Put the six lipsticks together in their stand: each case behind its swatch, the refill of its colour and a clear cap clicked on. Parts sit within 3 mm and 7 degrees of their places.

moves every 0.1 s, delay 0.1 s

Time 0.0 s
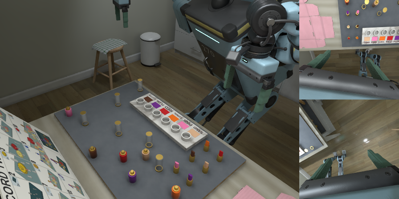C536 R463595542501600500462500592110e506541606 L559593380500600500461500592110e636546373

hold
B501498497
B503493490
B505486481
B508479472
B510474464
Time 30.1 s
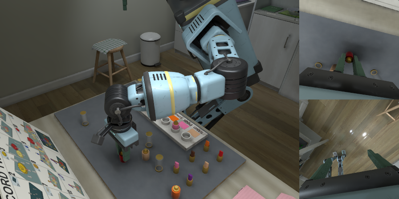C536 R462595616500600500495500600110e524542662 L476647375500600501438499579022e551582389

hold
L500488500
L502476503
L509473517
L517478531
L522485540
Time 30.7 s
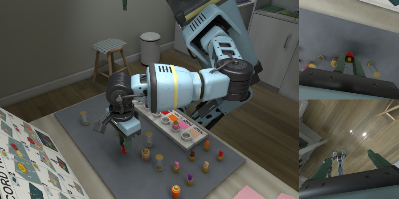C536 R462595616501600500495500600110e524542662 L480637382500600500438500579022e557585389

L523491543
L523495543e519514500
L524497544e518511501
L525499544e515511502
L524500544e512510502
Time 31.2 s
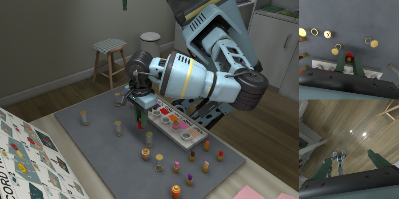C536 R462595616501600500495500600110e524542662 L492634403500600500438500578022e565592389

L523502544e510509502
L523504543e510506501
L520505536
L515505527
L507504515
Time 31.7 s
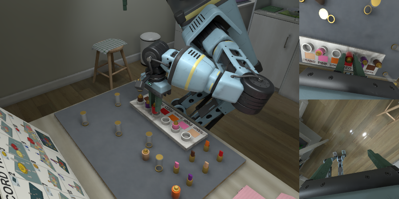C536 R462595616501600500495500600110e524542662 L504635424500600500438500578022e571596390

L502502505
hold
hold
L500503500
L500507500
L500511500
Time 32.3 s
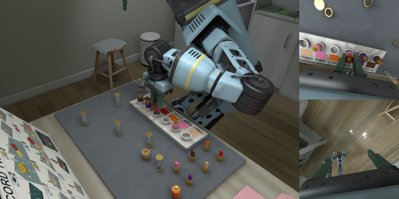C536 R462595616500600500495500600110e524542662 L505636426500600501438500578022e571596390

L500513500
L501512500
L500509499
hold
L500501500
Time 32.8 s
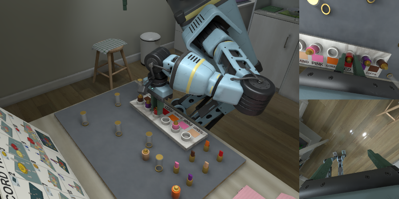C536 R462595616500600500495500600110e524542662 L505642426501600501438500578022e573597390

hold
hold
L500501500500500500516
hold
hold
hold
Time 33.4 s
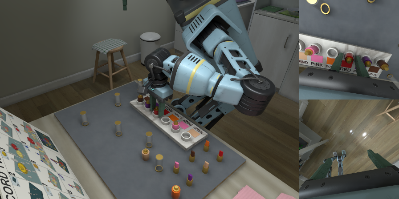C536 R462595616501600500495500600110e524542662 L505642426500600501438499578038e573598390

L500492500
L499479500
L500467495
L502460486
L504466473
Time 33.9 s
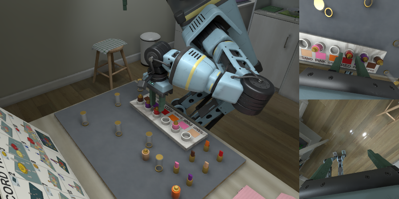C536 R462595616501600500495500600110e524542662 L505632424500600501438500578038e571597390

L506482458
L508496448e521507504
L508503444500500500500e523497504
L508506444e519494504
L507507444e513497503
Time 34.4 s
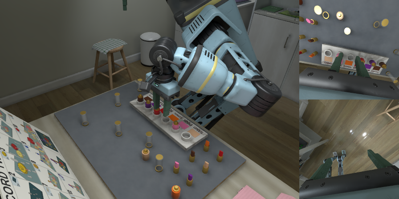C536 R462595616501600500495500600110e524542662 L508625403500600501438499578038e578599391

L507509444e509499502
L508511444e504500501
L507510444e498497499
L507512445e495496498
L507512445e492494497
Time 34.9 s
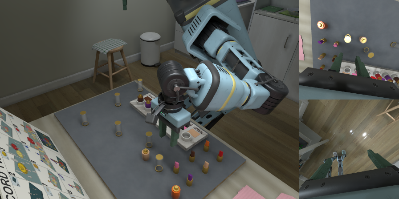C536 R462595616500600500495500600110e524542662 L511630373500600501438499578038e582598392

L507512445499500500500
L506512450
L505510460
L503506473
hold
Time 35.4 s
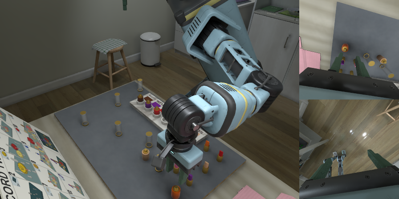C536 R462595616500600500495500600110e524542662 L514635347500600502438499578038e576594390

hold
hold
L500500499
hold
hold
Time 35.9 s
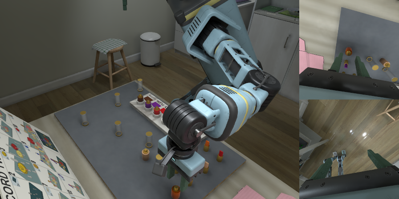C536 R462595616500600500495500600110e524542662 L515636344500600501438500578038e574594390

L499510499
L499520499
L500523499
L500519499
L500513500
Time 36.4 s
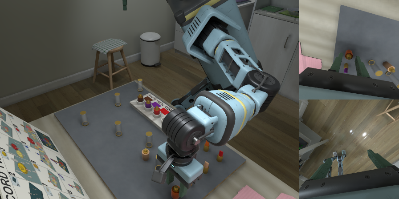C536 R462595616501600500495500600110e524542662 L514642343500600501438500578038e575594390

L500507500
hold
hold
L500500500500500500462
hold
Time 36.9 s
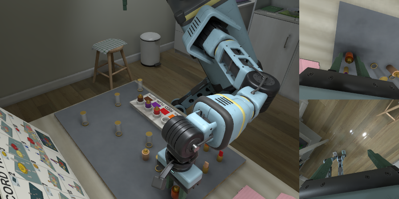C536 R462595616500600500495500600110e524542662 L514646343500600501438500578038e575595390

hold
hold
hold
hold
L500486501
L500473505
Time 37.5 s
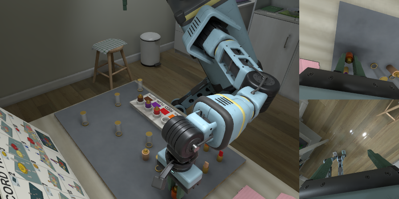C536 R462595616500600500495500600110e524542662 L515646343500600501438500578022e575595390

L499467520
L499468535e513504503
L499473545e516504504
L498480551
L498485554e514502504
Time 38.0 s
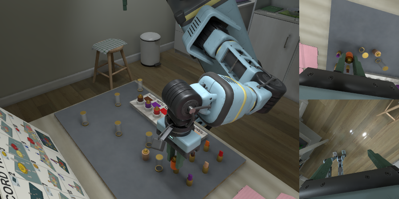C536 R462595616501600500495500600110e524542662 L514630359500600500438500578022e580596391

L498489555e513495503
L498493555e513493503
L498497556e507496502
L497501556e503498501
L498506556
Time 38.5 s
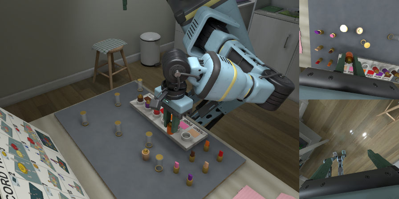C536 R462595616500600500495500600110e524542662 L513626388500600500438500578022e586595393

L498511554
L498517551
L498521541
L498520529
L499512515
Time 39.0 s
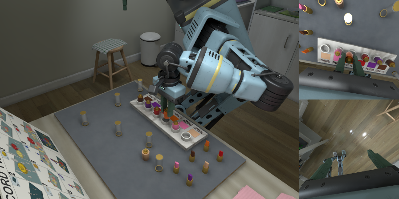C536 R462595616501600500495500600110e524542662 L513634414500600500438500578022e585595393

hold
L500501501500500500500
hold
L500501500
L500503500
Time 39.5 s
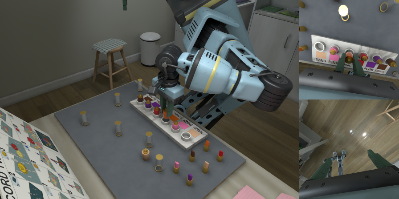C536 R462595616500600500495500600110e524542662 L513635415500600501438500578022e585595393

L500507500
L499511500
L499514500
L500512500
L500508500
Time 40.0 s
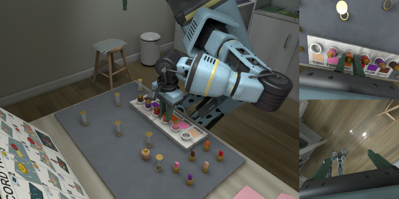C536 R462595616501600500495500600110e524542662 L513641415500600501438500578022e586596393

L500504500
hold
hold
L500501500500500500516
hold
hold
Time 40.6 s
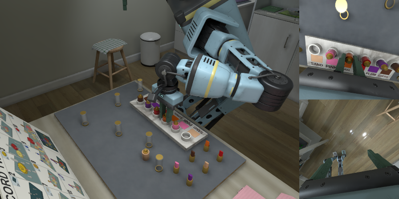C536 R462595616500600500495500600110e524542662 L513642415500600501438499578023e586596393

hold
L500492500
L500479500e496497499
L498468495e493495498
L493461487
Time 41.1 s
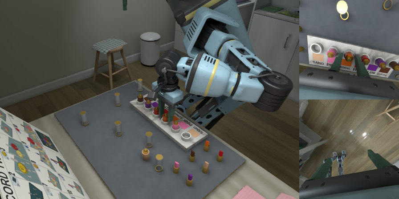C536 R462595616500600500495500600110e524541662 L512636415500600501438500578038e584595393

L488466475
L482480462
L479494454
L478505452
L478512452
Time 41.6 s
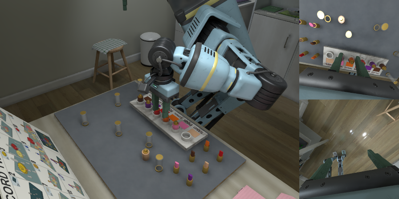C536 R462595616500600500495500600110e524541662 L505625400500600501438499578038e578593391

L479519454
L482522460
L487523470
L492518482
L497509493
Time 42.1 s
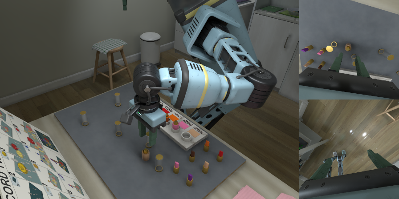C536 R462595616500600500495500600110e524541662 L495634379500600501438499578038e570590389

hold
hold
L500511499
L500521499
L500524499
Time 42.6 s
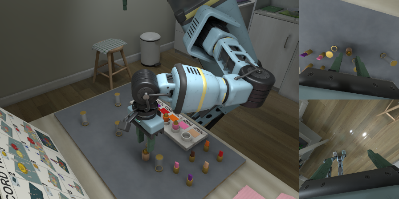C536 R462595616500600500495500600110e524541662 L494639377500600501438500578038e570590389

L500520500
L500513500
L500507500
hold
hold
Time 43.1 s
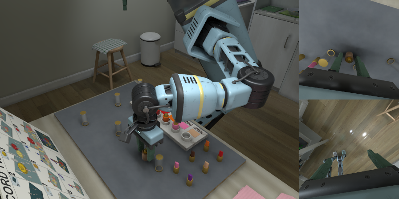C536 R462595616500600500495500600110e524541662 L494646377500600501438500578038e570590389

L500500500500500500462
hold
hold
hold
hold
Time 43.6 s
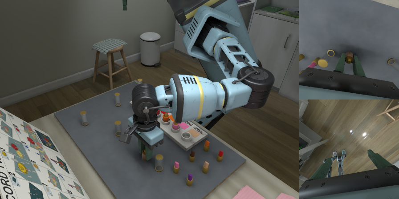C536 R462595616500600500495500600110e524541662 L494647377500600501438500578022e570590389

hold
L500488500
L502476501
L509469505
L519469510e517503502
L529476516e527506505
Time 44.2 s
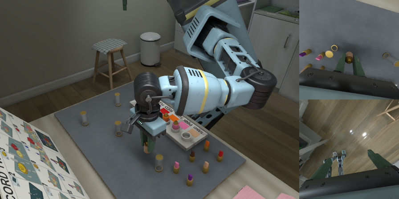C536 R462595616501600500495500600110e524541662 L496636378500600500438499578022e571591390

L537487520e534510508
L539494521e535511510
L540499521
L540504522e538508515
L538507521501500500500e541502518
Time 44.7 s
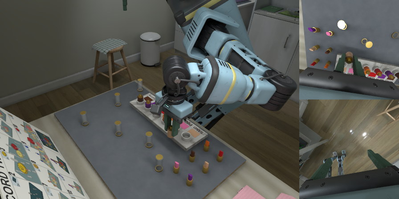C536 R462595616501600500495500600110e524542662 L516631388500600500438500578022e588596394

L532511517e533502517
L522511512e525505514
L511508507e511502507
hold
hold
